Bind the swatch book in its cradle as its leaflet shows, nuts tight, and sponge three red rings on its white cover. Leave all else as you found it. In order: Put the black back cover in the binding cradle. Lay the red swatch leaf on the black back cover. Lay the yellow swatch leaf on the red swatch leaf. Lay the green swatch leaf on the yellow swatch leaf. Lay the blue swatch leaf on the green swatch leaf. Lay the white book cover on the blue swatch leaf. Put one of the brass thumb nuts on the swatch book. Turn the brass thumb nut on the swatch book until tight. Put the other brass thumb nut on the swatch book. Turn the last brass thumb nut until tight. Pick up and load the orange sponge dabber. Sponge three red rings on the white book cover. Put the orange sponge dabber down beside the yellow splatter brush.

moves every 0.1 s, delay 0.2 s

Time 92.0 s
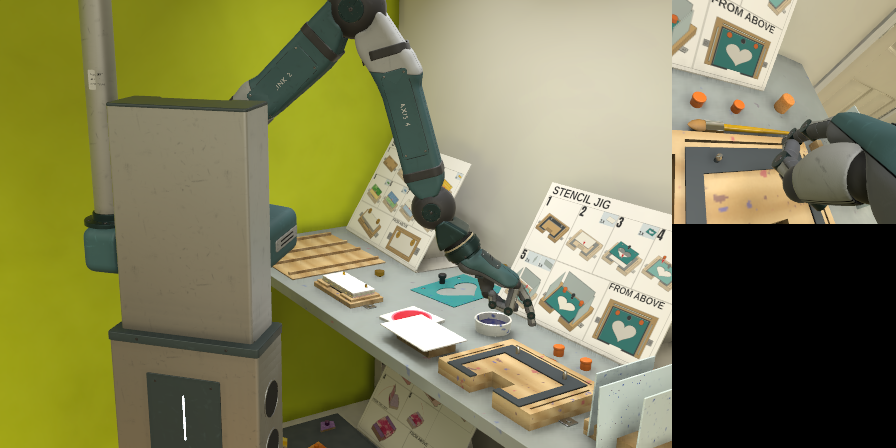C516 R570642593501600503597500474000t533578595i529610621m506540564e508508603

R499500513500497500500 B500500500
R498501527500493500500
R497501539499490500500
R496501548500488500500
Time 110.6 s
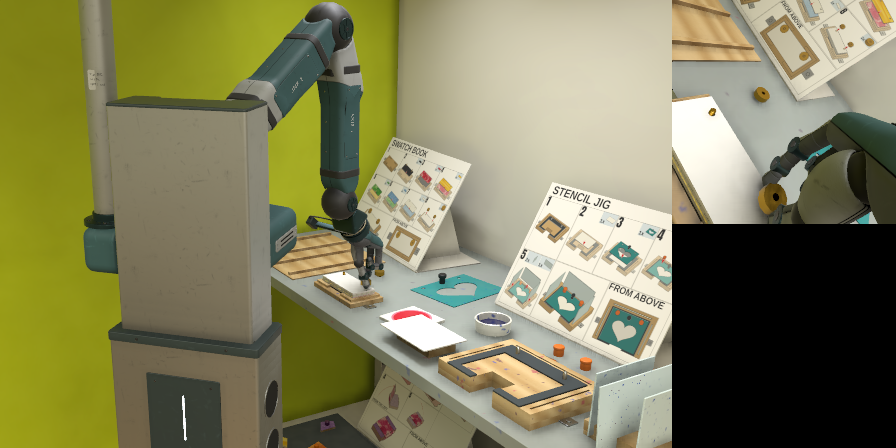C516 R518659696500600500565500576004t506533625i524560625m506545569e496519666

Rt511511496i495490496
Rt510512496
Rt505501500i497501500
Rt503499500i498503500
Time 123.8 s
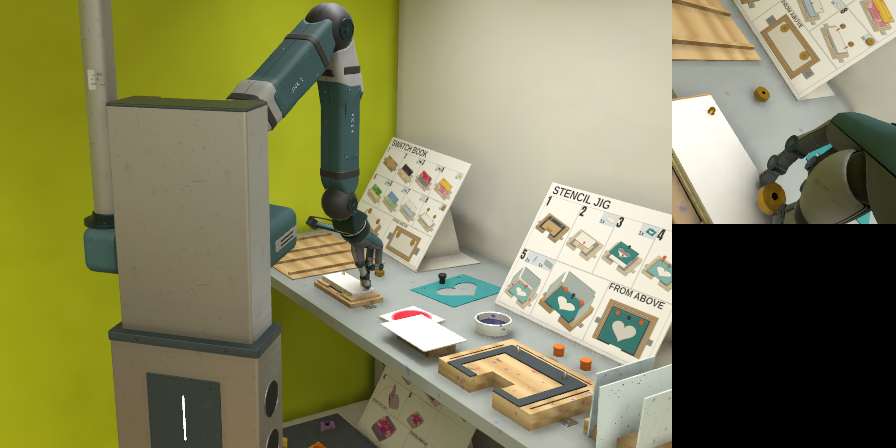C516 R518659696500600500565500576000t503536624i528557625m506545569e496519666

Rt511506498i494493496
Rt511507497i493493496
Rt512508497i493492496
Rt512510497i494491497
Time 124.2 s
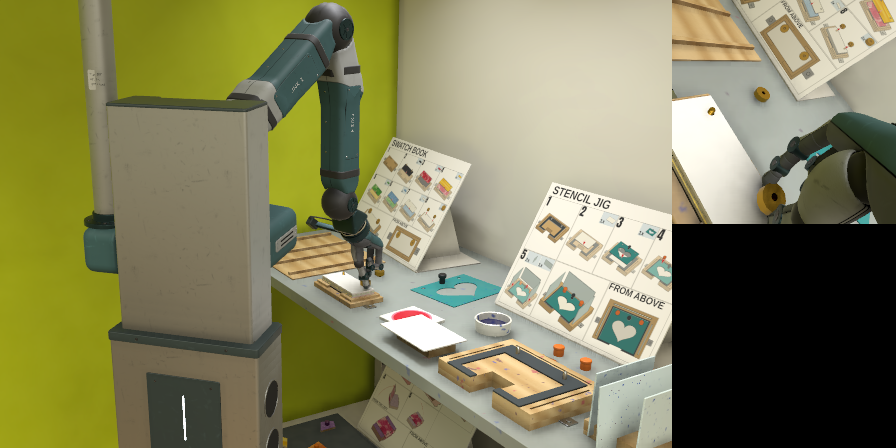C516 R518660696500600500565500576005t506533624i524560625m506545569e496519666

Rt511511497i495490497
hold
Rt505500500i497501500
Rt503498500i499504500
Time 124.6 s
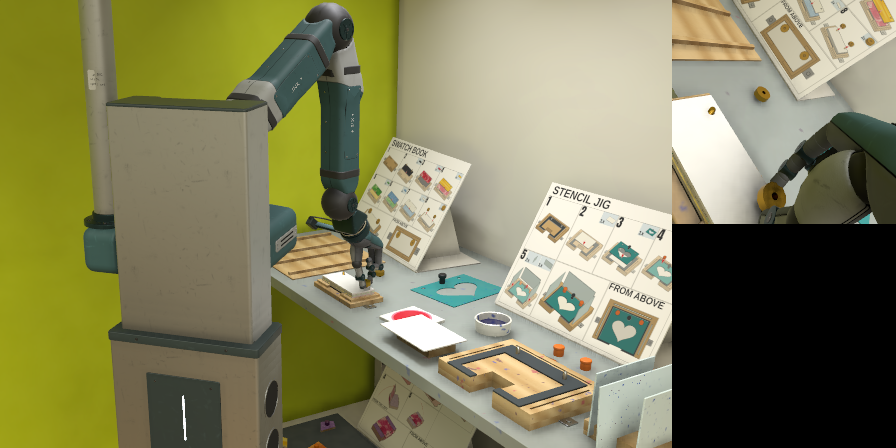C516 R518659696500600500565500576009t514529625i516562625m506545569e496519666

Rt502496499i499505499
Rt498497499i502504499
Rt491499500i508501500
Rt486504500i513496500
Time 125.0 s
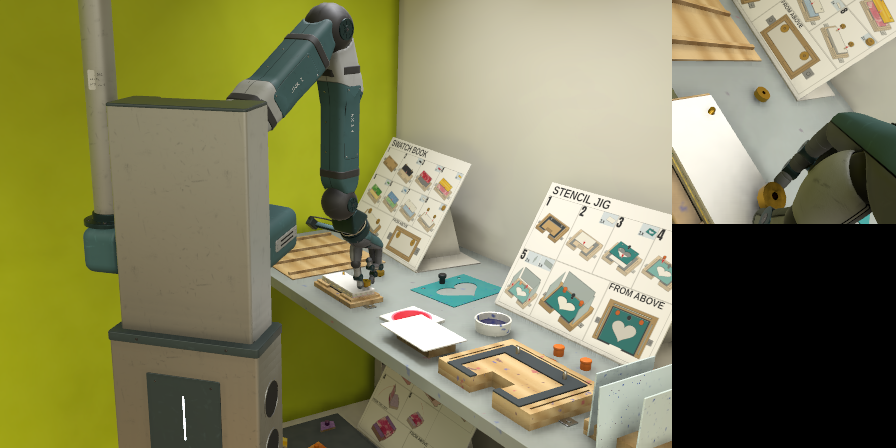C516 R518659696500600500565500576015t516526624i515567625m506545569e496519666

Rt485508500i514493500
Rt492509500i508492500
Rt500510499i500491499
Rt508512499i495489498
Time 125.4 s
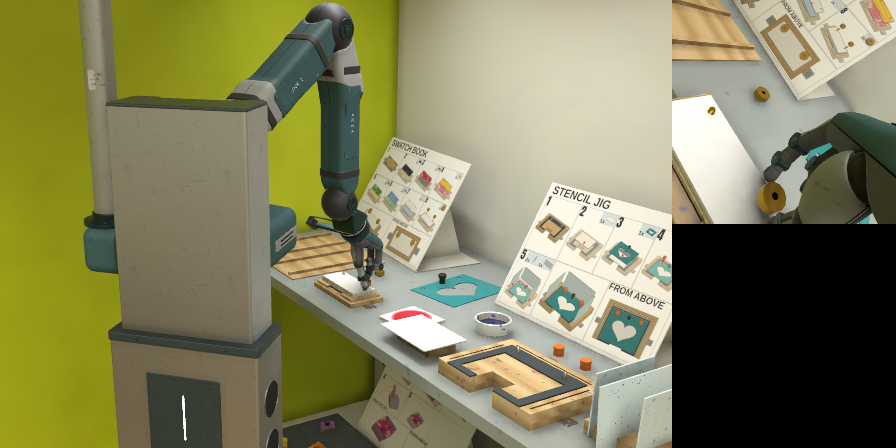C516 R518660696500600500565500576006t500531624i531561625m506545569e496519666

Rt509511499i493488497
Rt510506499i494492497
Rt510506499
Rt511506498i495492496
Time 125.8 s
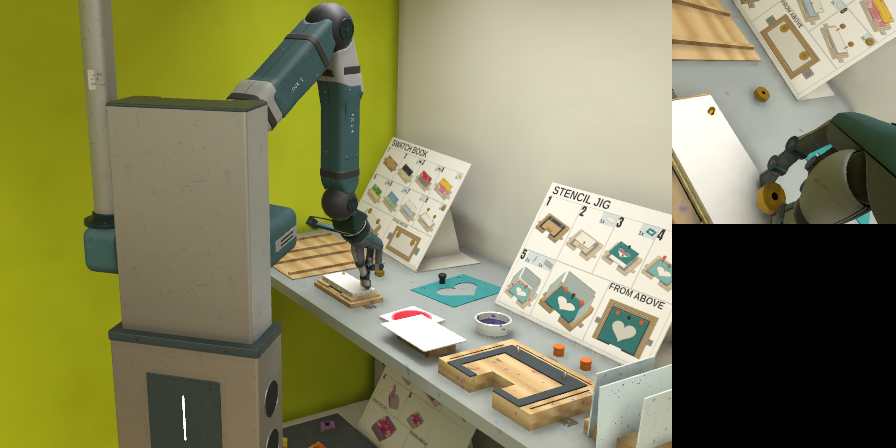C516 R518659696500600500565500576001t503536625i528558626m506545569e496519666

Rt511508498i494492497
Rt512508497i494492496
Rt512509497i493492496
Rt512511496
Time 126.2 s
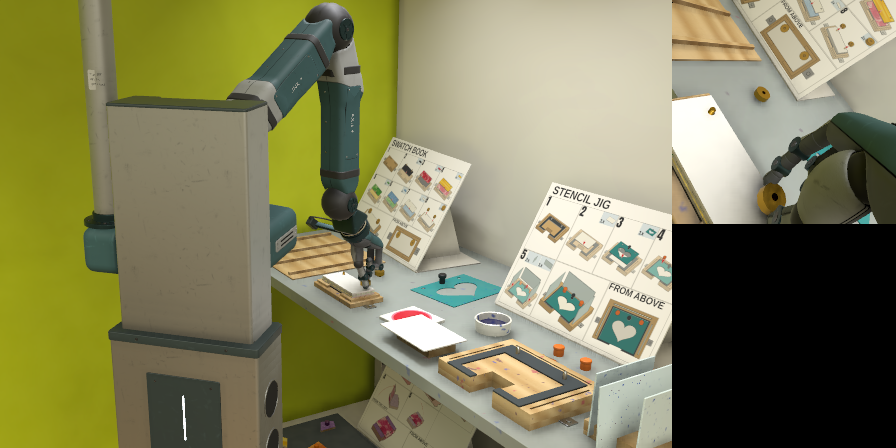C516 R518660696500600500565500576006t506531624i523560625m506545569e496519666

Rt511512496i496490496
R500500500
Rt504499500i498502500
Rt503496500i499505500
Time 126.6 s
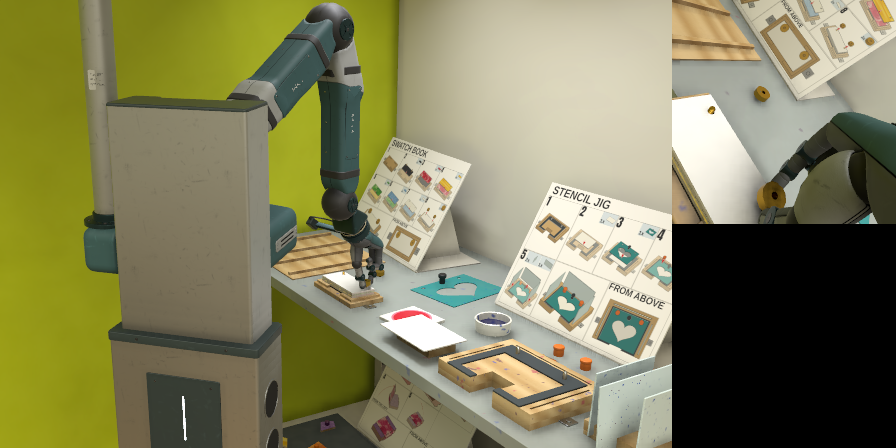C516 R518660696500600500565500576009t514529624i516562625m506545569e496519666

Rt501496500i500505500
Rt495498500i505502500
Rt488502500i512498500
Rt485506500i515494500
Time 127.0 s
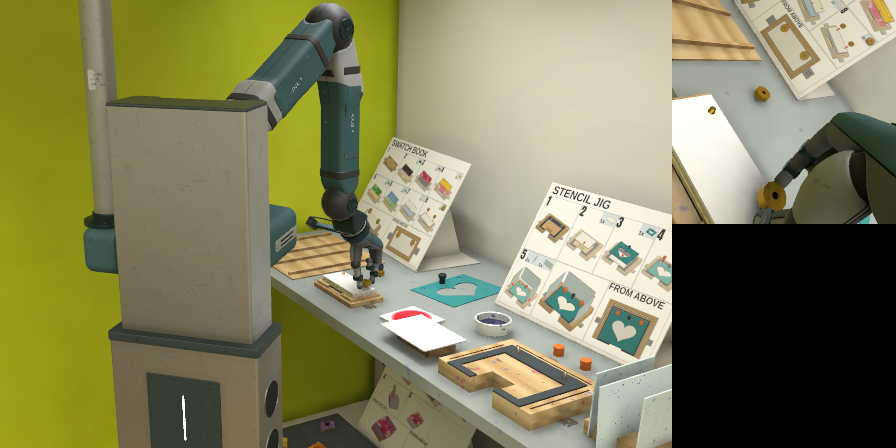C516 R518660696500600500565500576015t515526624i516567625m506545569e496519666

Rt489508500i511492500
Rt497509500i503492500
Rt505511499i496490498
Rt509512499i493488497
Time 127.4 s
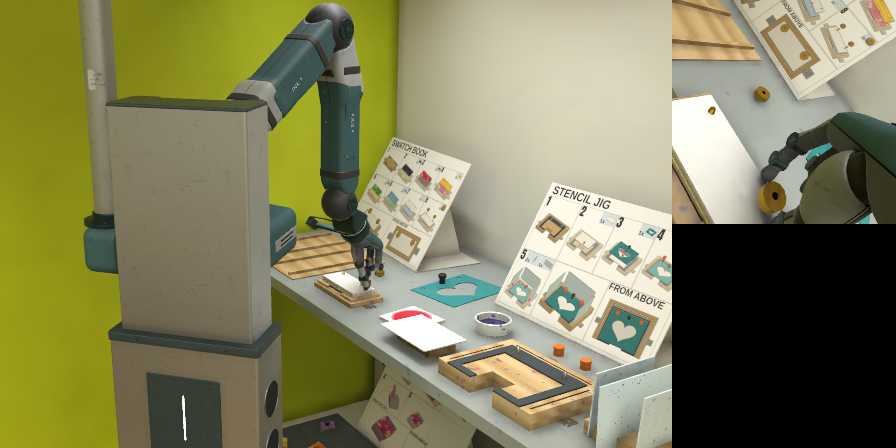C516 R518660696500600500565500576004t501533624i531560625m506545569e496519666

Rt510507499i494491497
hold
Rt511507499i495492497
Rt511507498i494492496
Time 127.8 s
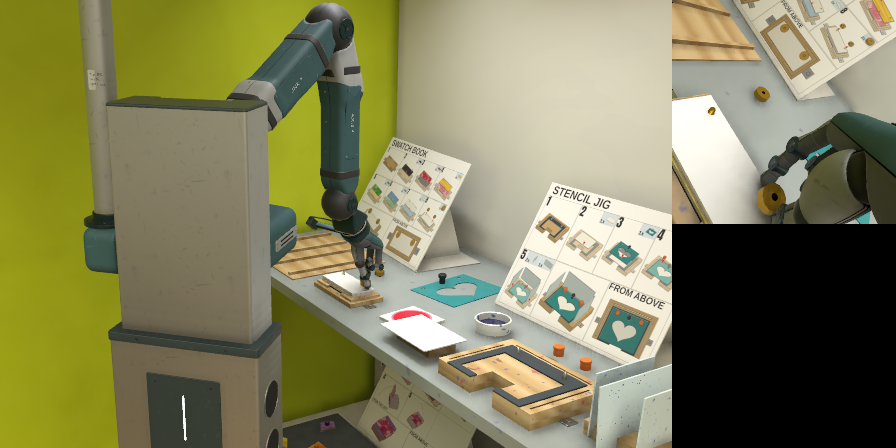C516 R518660697500600500565500576002t503535624i527558626m506545569e496519666

Rt512508498i494492496
Rt512509497i493491496
Rt512510497i494490496
Rt511511496i495489496
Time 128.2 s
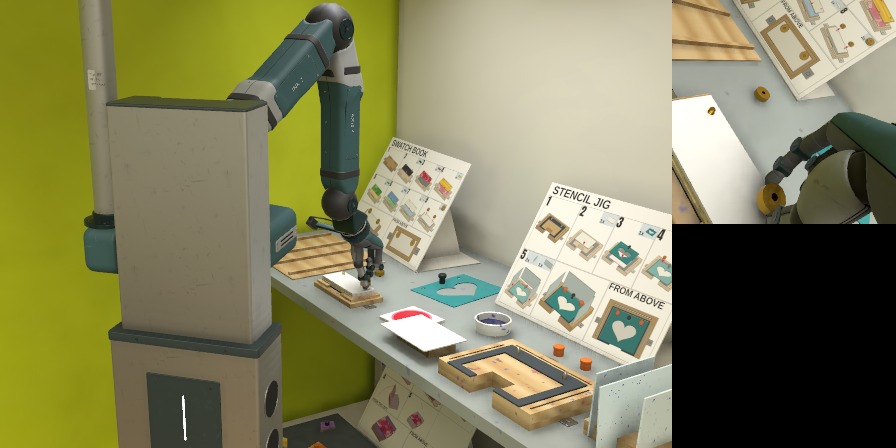C516 R518660696500600500565500576007t508531625i522562625m506545569e496519666

Rt509512496
Rt504500499i498501500
Rt502497500i499504500
Rt501496500i499505500
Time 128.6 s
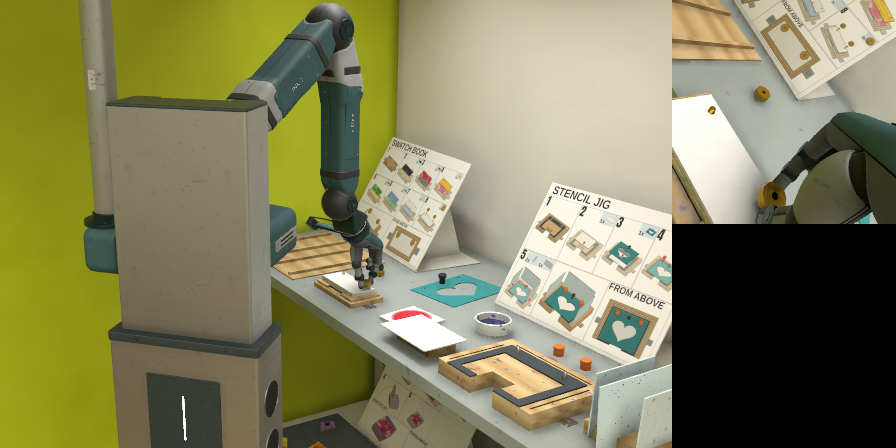C516 R518660696500600500565500576010t515529624i515563625m506545569e496519666

Rt497497500i503503500
Rt490500500i509500500
Rt485505500i514496500
Rt486508500i514493500
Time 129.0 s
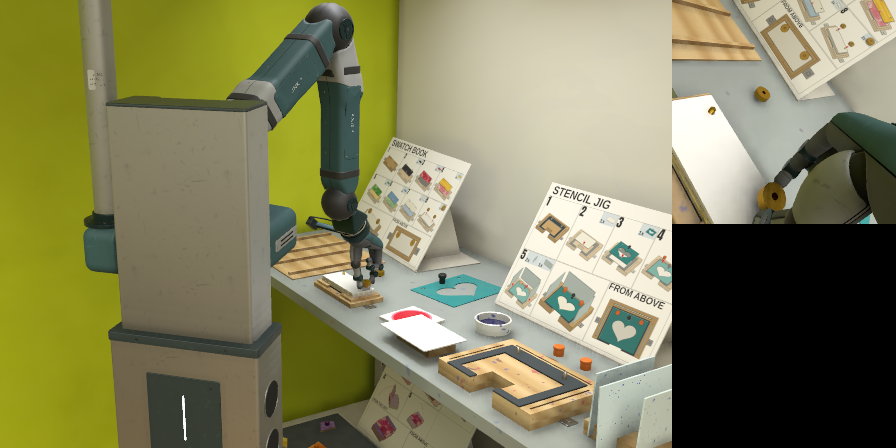C516 R518660696500600500565500576015t513525625i518567625m506545569e496519666

Rt493509499i507492499
Rt502510499i499490498
Rt509512499i494488497
Rt511508500i494491498
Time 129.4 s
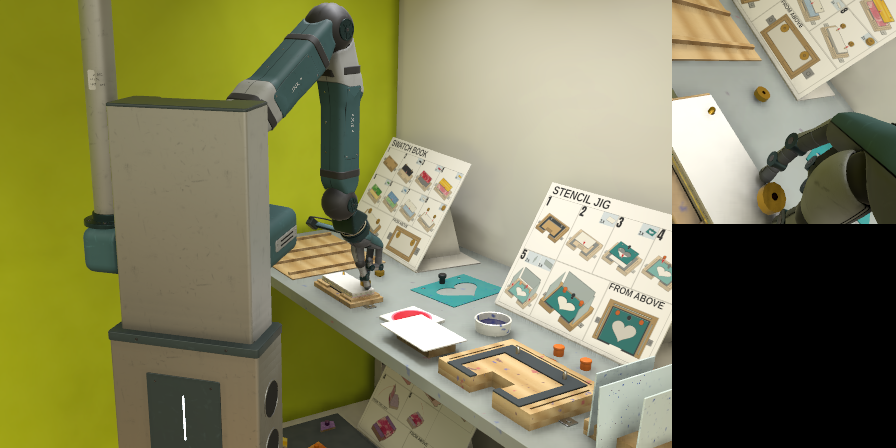C516 R518660696500600500565500576002t501535624i530558625m506545569e496519666

hold
Rt510506499i494493497
Rt510507498i494493496
Rt511507497i493493496
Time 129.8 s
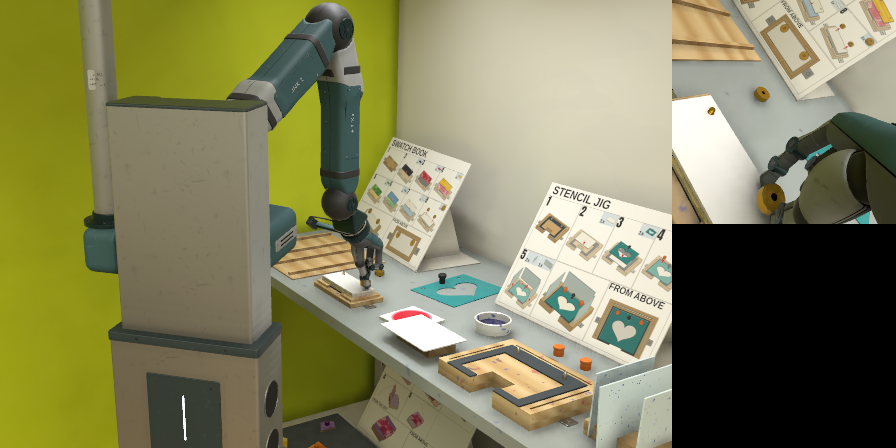C516 R518659696500600500565500576001t504535625i527558625m506545569e496519666

Rt512508497i494492496
Rt512509497i494491497
Rt511511497i495490497
Rt510512496
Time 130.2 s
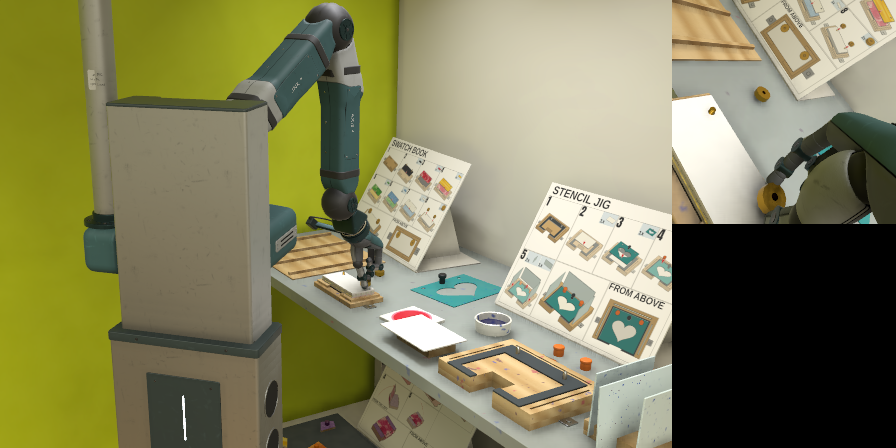C516 R518660696500600500565500576007t509530625i520561625m506545569e496519666

Rt505501500i497501500
Rt503498499i498503499
Rt502496500i499505500
Rt499497499i501504499
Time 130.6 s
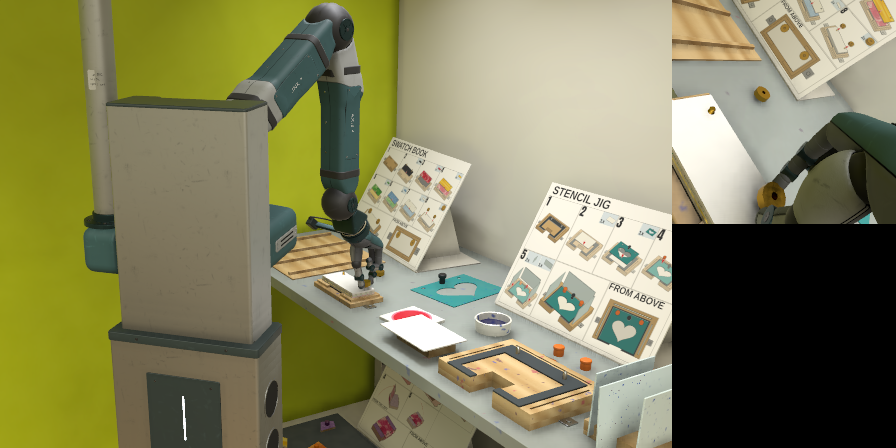C516 R518660696500600500565500576011t515528625i515564625m506545569e496519666

Rt493499500i507502500
Rt487503500i513497500
Rt485507500i514494500
Rt490508500i509492500
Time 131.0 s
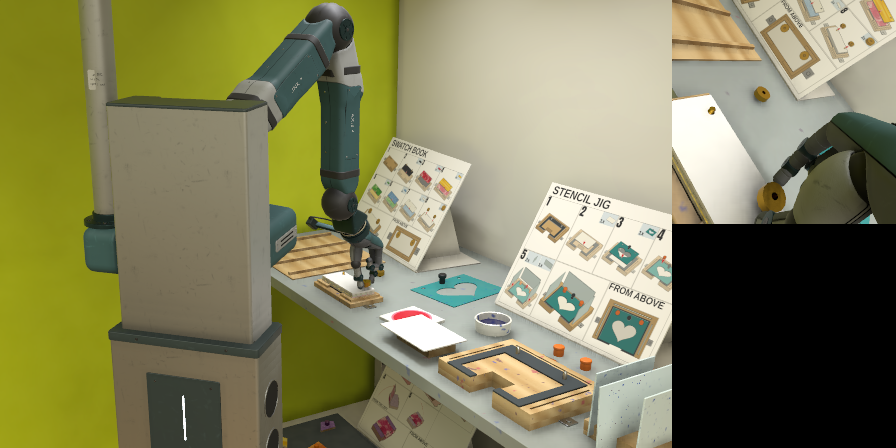C516 R518660696500600500565500576015t510526624i522567625m506545569e496519666

Rt499510499i502491499
Rt506512499i495489498
Rt509512499i493488497
Rt510507500i494492498
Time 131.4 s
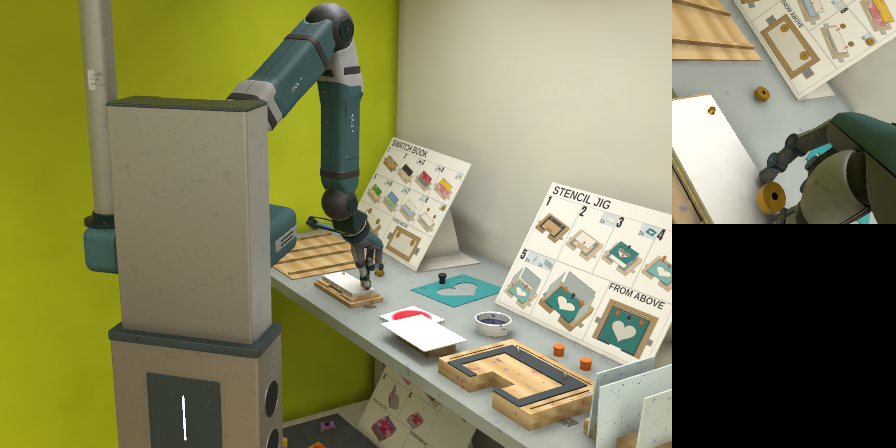C516 R518660696500600500565500576001t502535624i530558625m506545569e496519666

Rt510506499i495492497
Rt511506498i495492496
Rt511507498i494492496
Rt512508497i494492496
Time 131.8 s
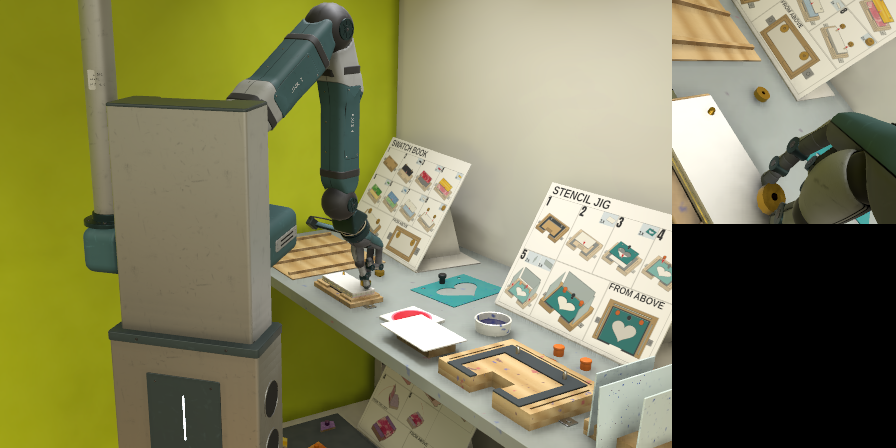C516 R518659696500600500565500576003t504534625i527559625m506545569e496519666

Rt512509497i494491496
Rt512511496i495491496
Ri495490496
Rt509513496
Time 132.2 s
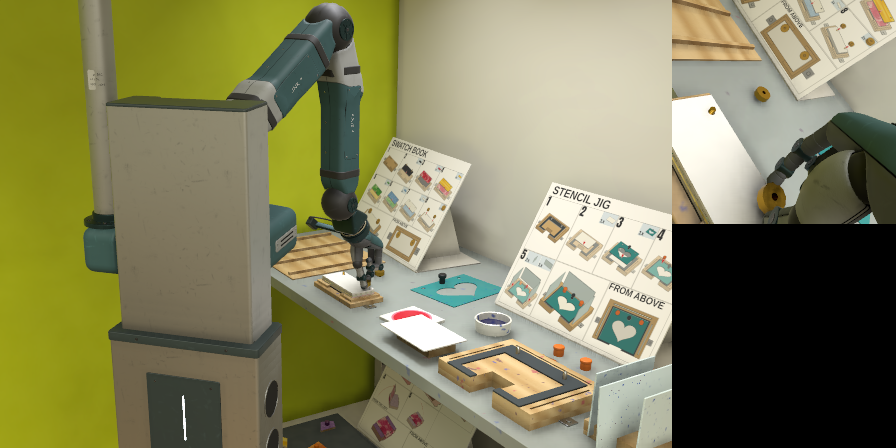C516 R518660696500600500565500576008t510530625i520562625m506545569e496519666

Rt504500500i497502500
Rt503496500i499505500
hold
Rt496498500i504503500
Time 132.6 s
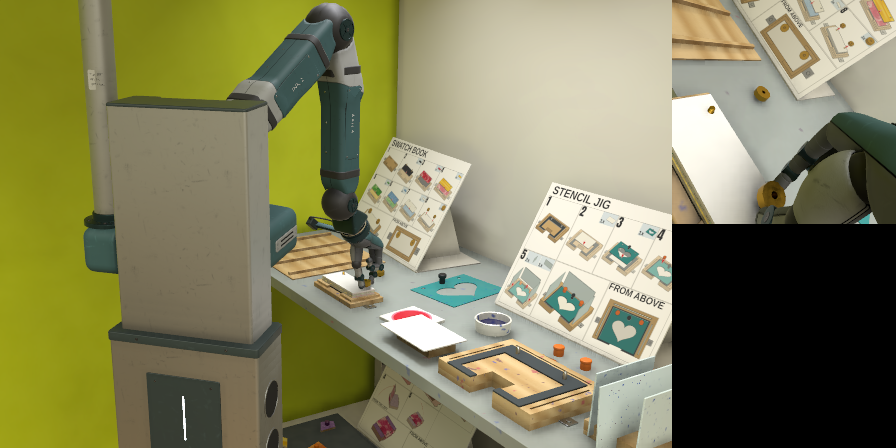C516 R518660696500600500565500576012t515528625i515565625m506545569e496519666

Rt489501500i511499500
Rt485505500i515495500
Rt487507500i513493500
Rt495509499i505492499
